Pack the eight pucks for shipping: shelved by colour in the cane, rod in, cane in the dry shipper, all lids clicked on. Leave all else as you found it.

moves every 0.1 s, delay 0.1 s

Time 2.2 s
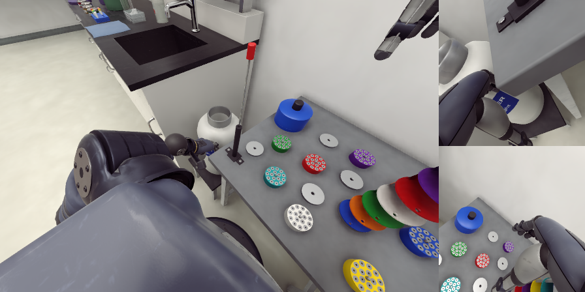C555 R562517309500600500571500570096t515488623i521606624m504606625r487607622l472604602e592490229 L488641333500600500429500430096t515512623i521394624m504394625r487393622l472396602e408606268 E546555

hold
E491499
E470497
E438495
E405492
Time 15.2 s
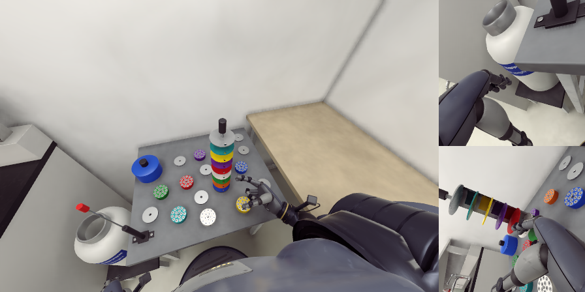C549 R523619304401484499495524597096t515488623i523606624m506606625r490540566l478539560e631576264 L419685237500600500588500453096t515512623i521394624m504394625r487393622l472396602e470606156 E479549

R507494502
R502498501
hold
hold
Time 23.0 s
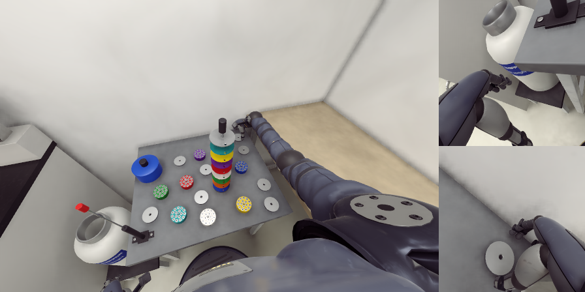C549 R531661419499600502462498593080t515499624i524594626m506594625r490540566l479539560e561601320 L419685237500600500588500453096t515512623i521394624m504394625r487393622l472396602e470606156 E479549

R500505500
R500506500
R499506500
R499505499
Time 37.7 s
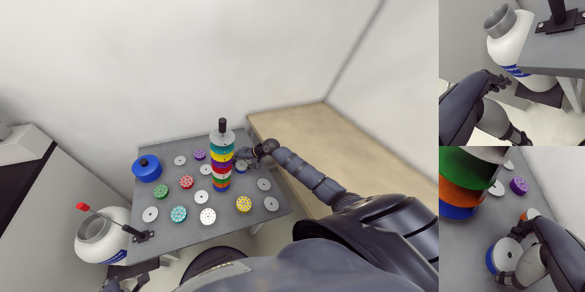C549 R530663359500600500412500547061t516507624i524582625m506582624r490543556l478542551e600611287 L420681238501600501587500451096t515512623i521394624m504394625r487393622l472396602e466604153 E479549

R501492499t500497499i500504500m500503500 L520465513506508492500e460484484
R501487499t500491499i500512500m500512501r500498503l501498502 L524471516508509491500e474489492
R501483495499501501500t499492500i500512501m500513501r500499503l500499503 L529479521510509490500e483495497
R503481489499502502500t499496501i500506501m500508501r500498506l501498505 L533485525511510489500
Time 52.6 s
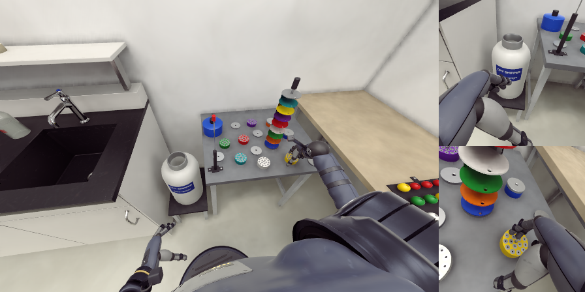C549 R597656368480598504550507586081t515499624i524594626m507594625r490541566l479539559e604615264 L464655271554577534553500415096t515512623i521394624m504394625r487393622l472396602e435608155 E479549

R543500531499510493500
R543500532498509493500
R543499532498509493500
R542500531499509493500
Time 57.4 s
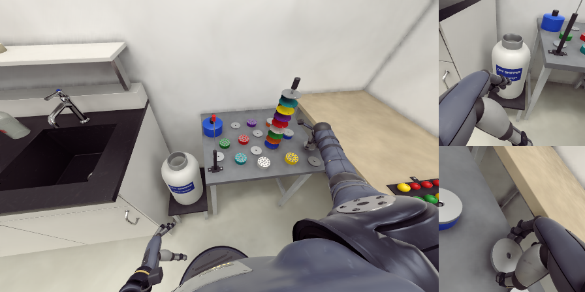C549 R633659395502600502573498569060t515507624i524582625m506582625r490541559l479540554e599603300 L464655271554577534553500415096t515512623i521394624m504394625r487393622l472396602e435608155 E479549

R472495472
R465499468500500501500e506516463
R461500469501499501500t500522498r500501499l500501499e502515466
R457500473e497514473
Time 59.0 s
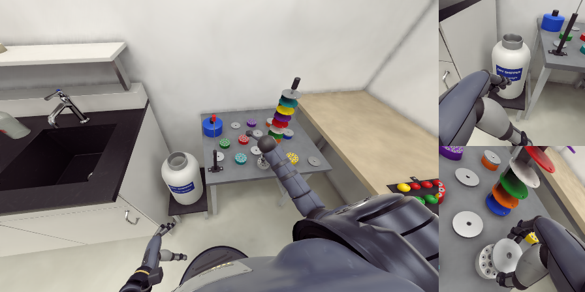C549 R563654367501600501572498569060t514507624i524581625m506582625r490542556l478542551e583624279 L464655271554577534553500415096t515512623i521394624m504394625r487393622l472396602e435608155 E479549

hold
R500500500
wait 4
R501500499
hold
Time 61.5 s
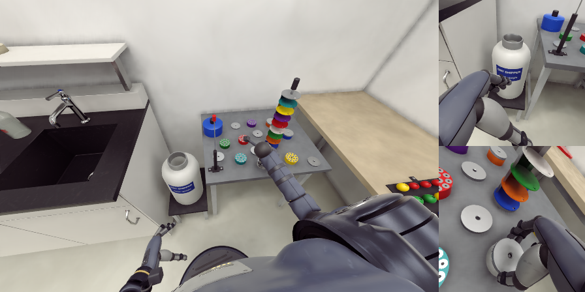C549 R562663369500600504572497569058t513508624i524580625m506581625r490543556l478541551e580626278 L464655272554577534553500415096t515512623i521394624m504394625r487393622l472396602e436608157 E479549

Rt507554483i498473494m500474493
Rt505542490i498480496m500480495
R500511499t501515499i498494499m500493499
R500506499t500499500i499501500m500501500
R500503499t500498500i499503500m500502500
R500498499t500497500i499503500m500503500
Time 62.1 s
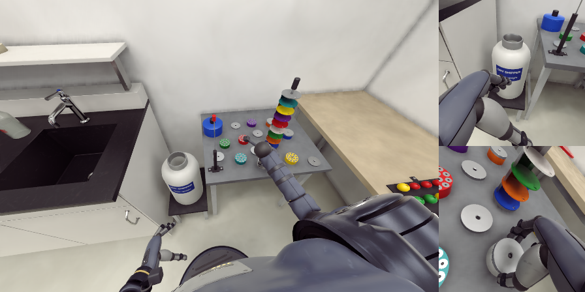C549 R562663368500600503572498569062t513505624i524582625m505583624r490543556l478541551e580626277 L464655271554577534553500415096t515512623i521394624m504394625r487393622l472396602e435608156 E479549

R500491499t500497499i499504500m500504500
R500486499t501492499i500512500m501512500r500498503l500499501e505497503
R501483498503501502500t502493500i500512500m501512501r500497504l501498505
R502483498506501505500t502496501i500507500m501506501r500498506l501499504
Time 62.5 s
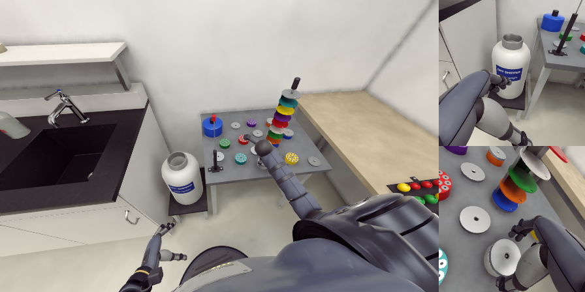C549 R562659368500600503572498569077t513499623i524591625m506591625r490542558l478541552e581625278 L464655271554577534553500415096t515512623i521394624m504394625r487393622l472396602e435608156 E479549

R503490496510503509500t501500501
R504496494515504512500t501502501l500500502
R504500492519505515500r500500502
R505502491520505516500r500500502l500500502
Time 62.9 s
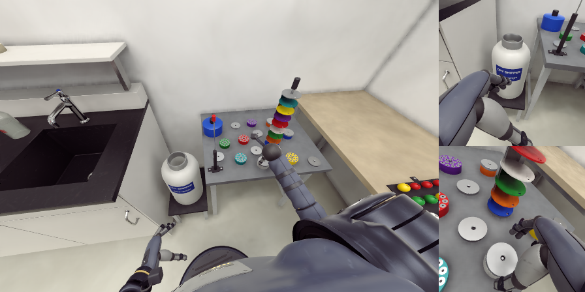C549 R563655366486597521576497565082t515498624i524595625m506595626r490540563l478540556e583626269 L464655271554577534553500415096t515512623i521394624m504394625r487393622l472396602e435608155 E479549

R505504491520505516500t500501500r500500502
R505505492520505516500r500500502l500500502e497500456
R504504493519505515500r500500502e494499461
R504503494517504513500
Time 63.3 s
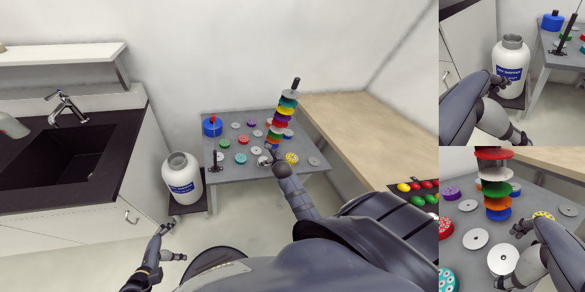C549 R564656364466581549581499559081t515499625i524595625m506595626r490540565l478540558e583627250 L464655271554577534553500415096t515512623i521394624m504394625r487393622l472396602e435608155 E479549

R503503495512503509500l501500501
R501502497507502505500
R500501499504501503500l501499501
hold
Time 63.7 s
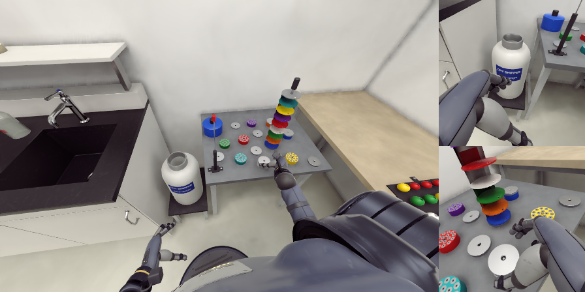C549 R565656363459567562583500555080t515499625i524595625m506595626r490540566l479540559e580627240 L464655271554577534553500415096t515512623i521394624m504394625r487393622l472396602e435608156 E479549

hold
hold
R499505502e502500503
R498510504e504500505
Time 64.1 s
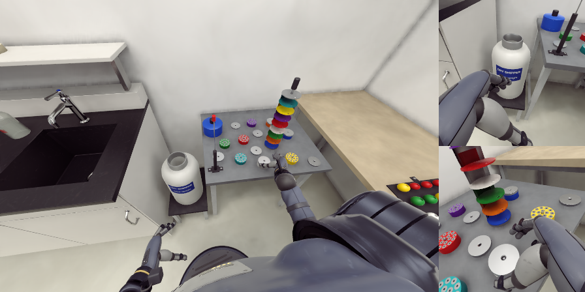C549 R565657362459567562583500555080t515499625i524595625m506595626r490540566l479539560e579627239 L464655271554577534553500415096t515512623i521394624m504394625r487393622l472396602e435608155 E479549

R497516505e504500507
R497518506
R497517505
R497513504
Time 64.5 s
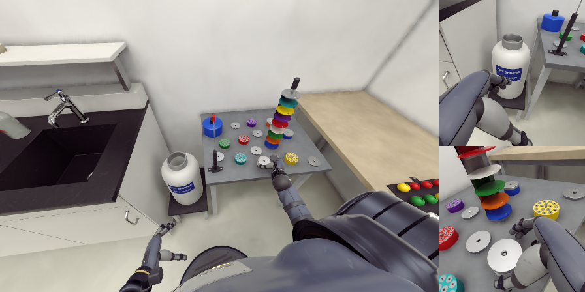C549 R564664365459567562583500555080t515499625i524595625m506595626r490540566l479539560e580628242 L464655271554577534553500415096t515512623i521394624m504394625r487393622l472396602e435608155 E479549

R498509503
R499505502
hold
R500501500
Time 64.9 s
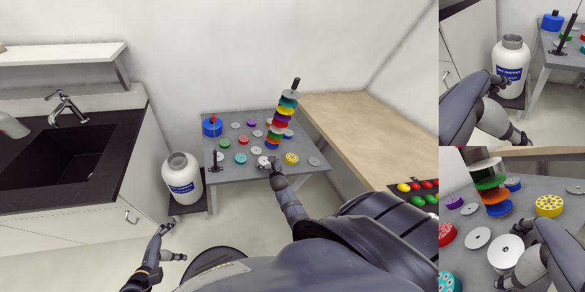C549 R563667366459567562583500555080t515499625i524595625m506595626r490540566l479539560e577629243 L464655271554577534553500415096t515512623i521394624m504394625r487393622l472396602e435608155 E479549

Rt500504500i500495500m500496500
Rt500511500i500487500m500488500
Rt500511500i500487500
Rt500511500i500488500m500488500
Rt500499500i500499500m500499500
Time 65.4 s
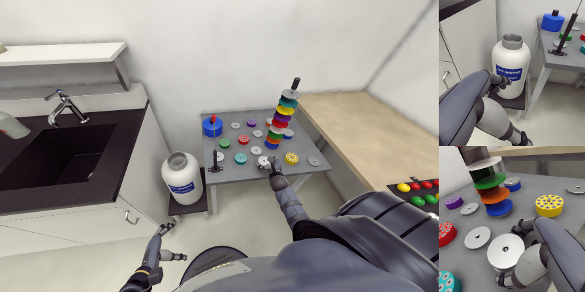C549 R563667366459567562583500555063t515507625i524585625m506585626r490540566l479539560e577629243 L464655271554577534553500415096t515512623i521394624m504394625r487393622l472396602e435608155 E479549

Rt500509500i499496500m500497499r500500498l500500498
Rt501519499i499493500m500493498r500500497l500500497
Rt501525497i499489499m500490497l501500497
R500499500m500490498r500500497l501501497
R500495500t501524497i499487499m499488498r500500497
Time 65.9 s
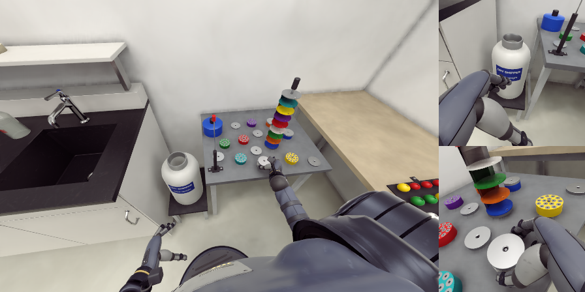C549 R563667366459567562583500555061t515508625i524584625m507584625r490540564l479539557e577629243 L464655271554577534553500415096t515512623i521394624m504394625r487393622l472396602e435608155 E479549

R500489500l500500498
R502480500t502524497r500500497l500500498
R504473501500502499500t503524497m500488498l500500498e510497503
R509468503500506500500
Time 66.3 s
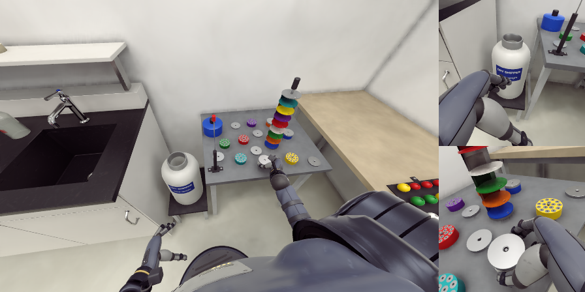C549 R563663366459567562583500555060t514509624i523583625m506584625r490540561l479539555e578628243 L464655271554577534553500415096t515512623i521394624m504394625r487393622l472396602e435608155 E479549

R515466506500509500500r500501497l500501498
R522466508499513500500
R526466509499516500500
R528466510500517500500e492505523
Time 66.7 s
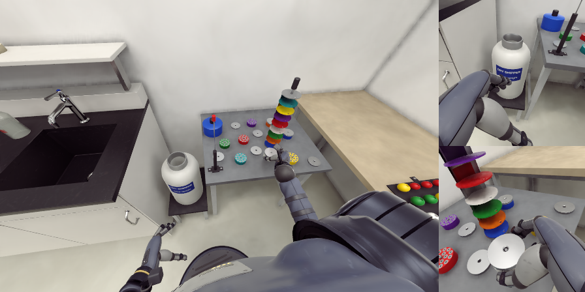C549 R570649368468568566590500544060t515509624i523583625m506584625r490541557l479540552e578629247 L464655271554577534553500415096t515512623i521394624m504394625r487393622l472396602e435608155 E479549

R528466510500516499500r500501499l500501499
R524470512500514499500
R518476515499512500500
R510485517499508500500r499502499
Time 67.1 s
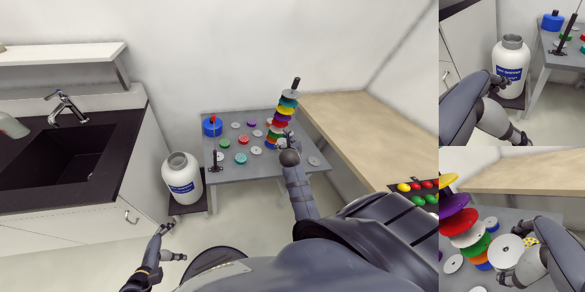C549 R582635373484568572598500522060t515509624i523583625m506584625r490541556l478541551e574630257 L464655271554577534553500415096t515512623i521394624m504394625r487393622l472396602e435608155 E479549

R504492518500504500500
R501497515
R499499510
R499499505
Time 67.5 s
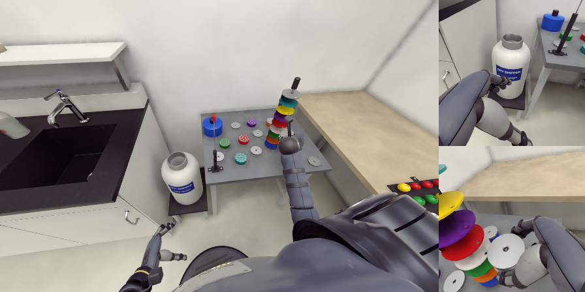C549 R585631381490569572599500514060t515509624i523583625m506584625r490543556l478542551e572630268 L464655271554577534553500415096t515512623i521394624m504394625r487393622l472396602e435608155 E479549

hold
hold
hold
hold
R499500499502500500500e503500496
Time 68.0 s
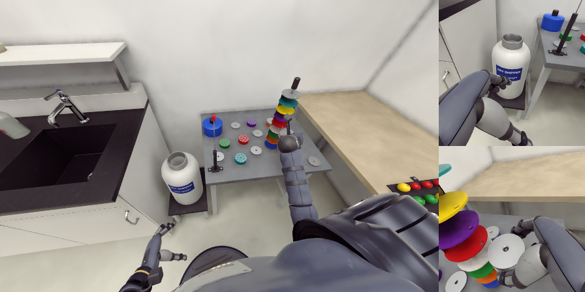C549 R585631382490569572599500514060t515509624i523583625m506584625r490543556l478542551e572630269 L464655271554577534553500415096t515512623i521394624m504394625r487393622l472396602e435608155 E479549

R499500498504500500500
R499499500
R500499504
R499499510501500500500
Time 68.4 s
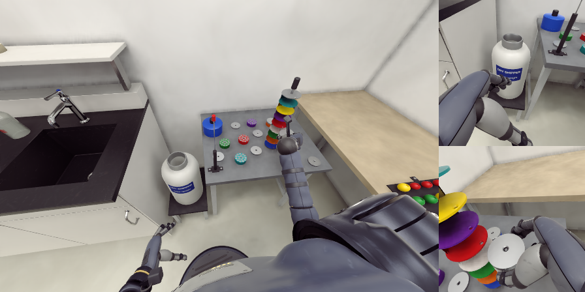C549 R585631382490566574599500514060t515509624i523583625m506584625r490543556l478542551e572630268 L464655271554577534553500415096t515512623i521394624m504394625r487393622l472396602e435608155 E479549

R498500514
R497499517
R497498519
R498499519
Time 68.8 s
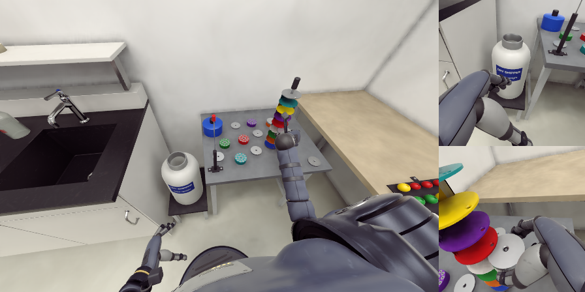C549 R584631389490565575599500514060t515509624i523583625m506584625r490543556l478542551e571629273 L464655271554577534553500415096t515512623i521394624m504394625r487393622l472396602e435608155 E479549

R498500517
R498500512
R499500507t502518498i499490499m500491499e502497507
Rt501506500i500497500m500497500
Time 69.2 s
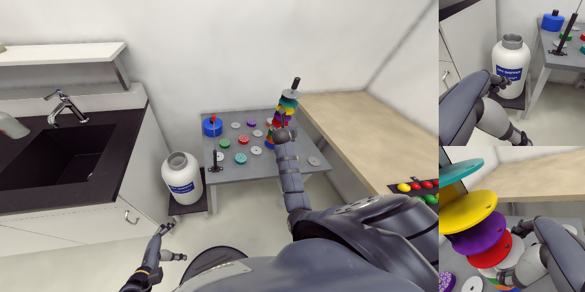C549 R583632395490565575599500514060t515509624i523583625m506584625r490543556l478542551e569628279 L464655271554577534553500415096t515512623i521394624m504394625r487393622l472396602e435608155 E479549

R500500500t500499500i500501500m500501500
Rt500498500i500502500m500502500
Rt500497500i500503500m500503500
Ri500503500m500503500
hold
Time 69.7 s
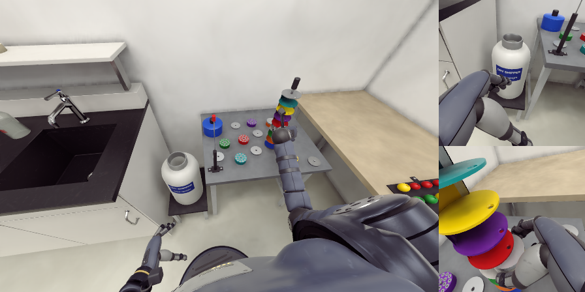C549 R583632396490565575599500514066t515505624i523586625m506586625r490543556l478542551e570628280 L464655271554577534553500415096t515512623i521394624m504394625r487393622l472396602e435608155 E479549

Ri500502500m500502500r500498504l500498504
Rr500499504l500499503
Rr500498507l501498506
R500500499t500501500r500500504
R501500494501500500500r500500503l500500503
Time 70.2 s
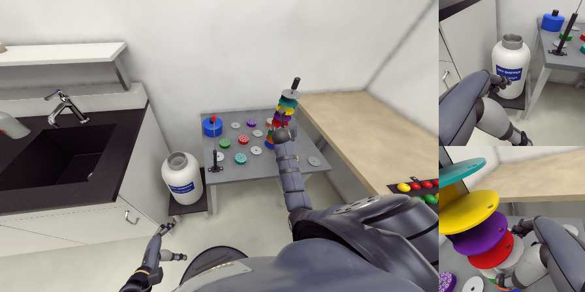C549 R583632396490565575599500514070t515504624i523589625m506589625r490541560l478540555e570628280 L464655271554577534553500415096t515512623i521394624m504394625r487393622l472396602e435608155 E479549

R502500488503500501500t500504500i500496500m500496500r500499504l500500503
R503500483506500501500t500512500i500488500m500488500
R503500483507500501500t500512500
R502501486507500501500t500505500i500498500m500498500l501500500
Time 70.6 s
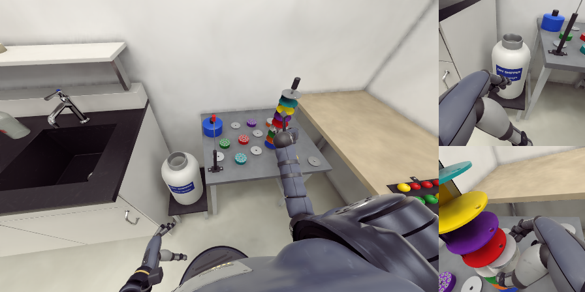C549 R584632391489562578599500514061t515509624i523584626m506584625r490540566l478539559e570629274 L464655271554577534553500415096t515512623i521394624m504394625r487393622l472396602e435608155 E479549

R501501491507500500500t501513498i500494499m500495498r500500497l501500498
R501501496505500500500t502521496i499490498m500490497
R501500499503500500500t500500501i500497500m500497500r500500501l500500501
R500501502t499492502r500500502
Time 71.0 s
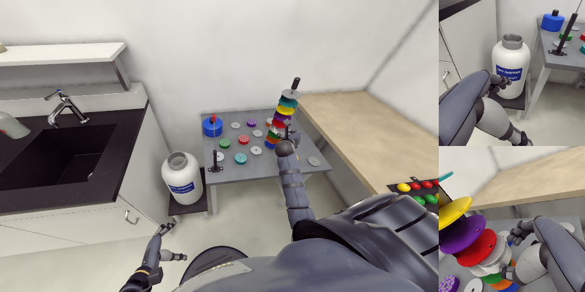C549 R584632388489554583599499514035t516525623i523574625m506575624r490540564l479539558e570631267 L464655271554577534553500415096t515512623i521394624m504394625r487393622l472396602e435608155 E479549

R499501504t499487502
R498500508t500495500
R498500511
R498499514t500501500e501497513
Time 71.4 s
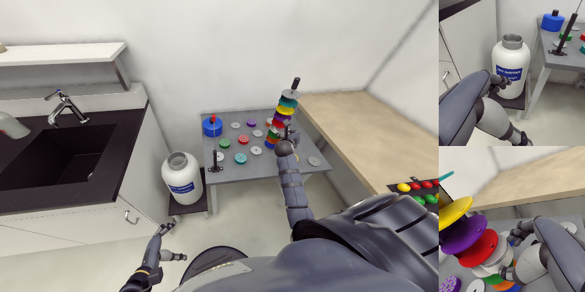C549 R584632389489553584599499514045t515517625i523576625m506576625r490540566l478539560e569631268 L464655271554577534553500415096t515512623i521394624m504394625r487393622l472396602e435608155 E479549

R499499514
R500499512
R499500509i501500500
R499500506t501501499
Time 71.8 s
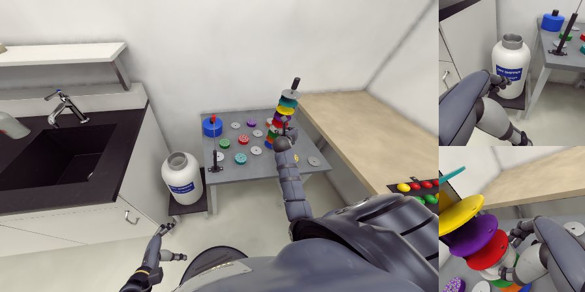C549 R584632395488553584599499514045t514517625i523576625m506576625r490540566l478539560e569630273 L464655271554577534553500415096t515512623i521394624m504394625r487393622l472396602e435608155 E479549

R499500503
hold
R500500501t501501500
hold
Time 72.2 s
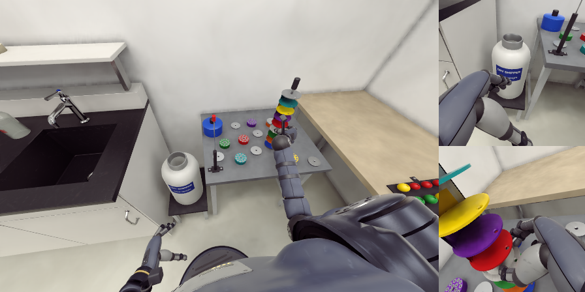C549 R583632396489553584599499514044t515517624i524577625m506576625r490540566l478539560e568629275 L464655271554577534553500415096t515512623i521394624m504394625r487393622l472396602e435608155 E479549

hold
Ri499499500
R500500498t500500501
R500500493
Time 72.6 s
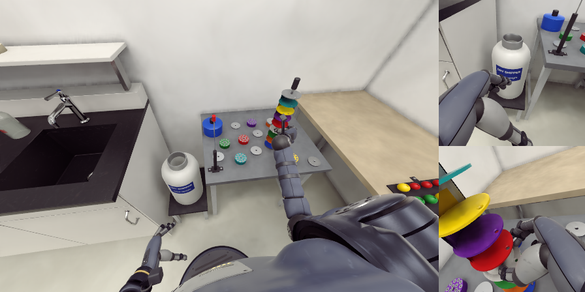C549 R583632397488553584599499514044t515518624i524577625m506576625r490540566l478539560e568629275 L464655271554577534553500415096t515512623i521394624m504394625r487393622l472396602e435608155 E479549

R500500487
R498501481500497499500
R493503477500493496500t500496499i500504500m500504500e513502473
R482507479498487492500t500488499i500512500m500512500e518500472
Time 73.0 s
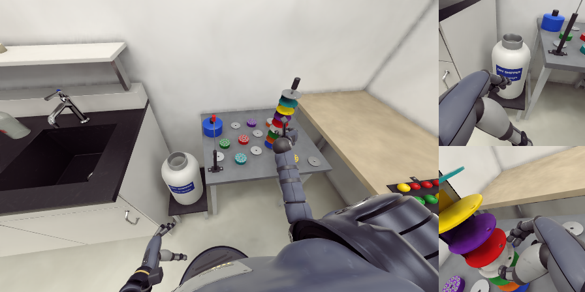C549 R583632391487553584599499516044t515518625i523576625m506576625r490540566l478539560e569630270 L464655271554577534553500415096t515512623i521394624m504394625r487393622l472396602e435608155 E479549

R472510484497482488500t500482499i500518500m500518500e521497476
R467511488497479487500t500486500e524494480
R465512489496478487500e526492485
R464512488496477486500e527491490
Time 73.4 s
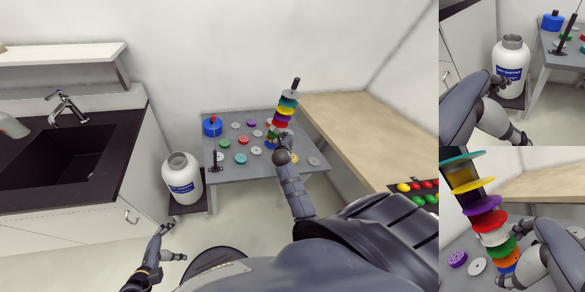C549 R572636384477559577591485539076t515502624i523592626m506592625r490540566l478539560e578629260 L464655271554577534553500415096t515512623i521394624m504394625r487393622l472396602e435608155 E479549

R464512488496477486500e527489494
R464511489496477486500e527488500
R465510491497478487500e528486507
R466511493496478487500e528484514
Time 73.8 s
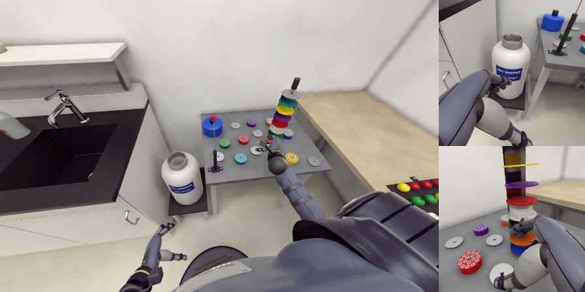C549 R556641378466569564568471567080t515499624i523594625m506595625r490540566l478539560e589625257 L464655271554577534553500415096t515512623i521394624m504394625r487393622l472396602e435608156 E479549

R467509496496477487500
R469508499496477487500
R470507500496477487500
R470505503496477487500
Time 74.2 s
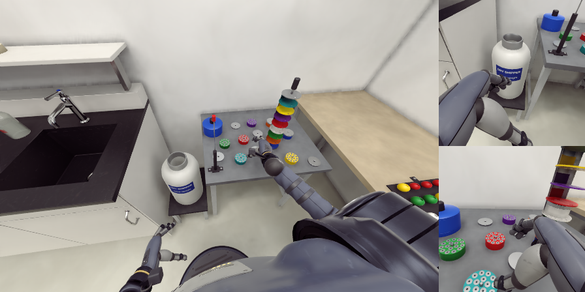C549 R542646375463579548535464587080t515499624i523594625m506595625r490540566l478539560e600618266 L464655271554577534553500415096t515512623i521394624m504394625r487393622l472396602e435608155 E479549

R470505504496477488500
R471505505496477488500
R471506505496477487500
R470505505496477487500
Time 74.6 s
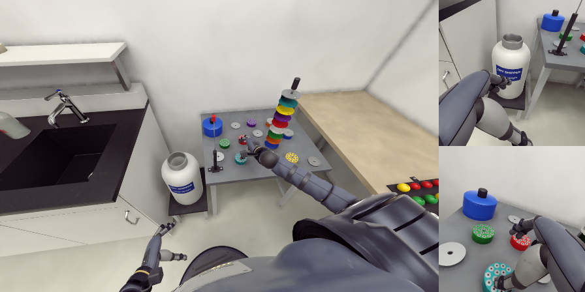C549 R529649375465589531497466594080t515499624i523594625m506595625r490540566l478539560e605608283 L464655271554577534553500415096t515512623i521394624m504394625r487393622l472396602e435608155 E479549

R470505505496477488500
R470505505496477488500
R470505505496477488500
R469505505496477487500
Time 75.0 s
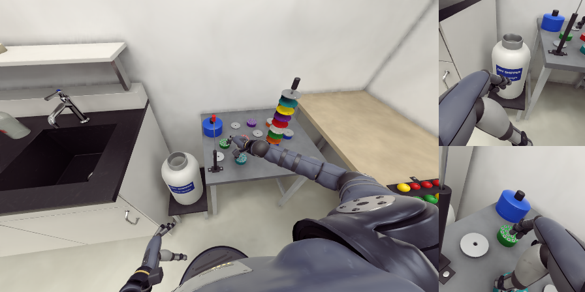C549 R516653377476596515459475588080t515499624i523594625m506595625r490540566l478539560e602599301 L464655271554577534553500415096t515512623i521394624m504394625r487393622l472396602e435608155 E479549

R469505504496477487500
R471504503496478489500
R475504503497481490500
R481503502498486493500
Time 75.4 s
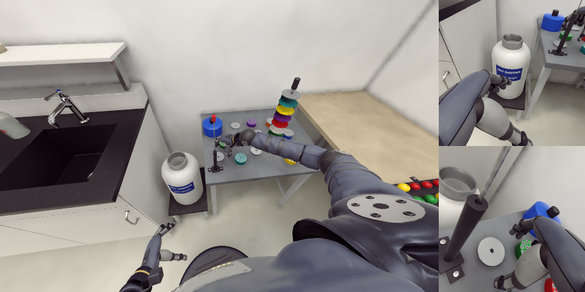C549 R504655378491599504429491570080t515499624i523594625m506595625r490540566l478539560e591593315 L464655271554577534553500416096t515512623i521394624m504394625r487393622l472396602e435608155 E479549

R488501501499492496500
R495500500499496498500
hold
hold
